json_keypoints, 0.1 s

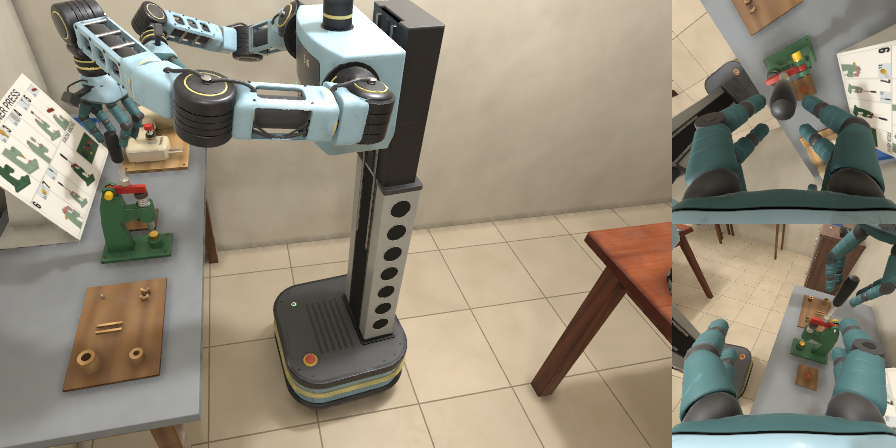R 421 -142 1102, -7 89 -46, 98 16 15, 112, tips 19 -66 131, 19 66 131, -19 66 131, -19 -66 131. L 524 12 1092, 0 0 -100, 84 -54 0, 36, tips 18 26 131, 19 -26 131, -19 -26 131, -19 26 131. Base. Camera 352 908 1574, -25 -71 -66, -95 30 4
{"right": {"points": [429.4, -248.4, 1157.4, 356.7, -152.3, 1092.3, 485.3, -131.8, 1112.4], "thumb": [18.6, -65.8, 131.2], "index": [18.6, 65.7, 131.2], "middle": [-18.6, 65.7, 131.2], "ring": [-18.6, -65.7, 131.2]}, "left": {"points": [523.9, 12.3, 1212.0, 547.5, -2.9, 1092.0, 500.1, 27.4, 1092.1], "thumb": [18.2, 26.1, 130.7], "index": [18.6, -26.4, 131.0], "middle": [-18.6, -25.6, 130.9], "ring": [-18.6, 26.2, 130.8]}, "base": [0.0, 0.0, 0.000]}

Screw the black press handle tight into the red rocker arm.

{"right": {"points": [429.5, -248.1, 1157.4, 356.7, -152.0, 1092.4, 485.3, -131.5, 1112.4]}, "left": {"points": [531.6, 9.4, 1212.5, 559.1, 6.1, 1092.4, 503.6, 12.6, 1092.5], "thumb": [18.2, 25.9, 130.6], "index": [18.6, -26.6, 131.0], "middle": [-18.6, -25.8, 130.9]}, "base": [0.0, -0.1, 0.000]}
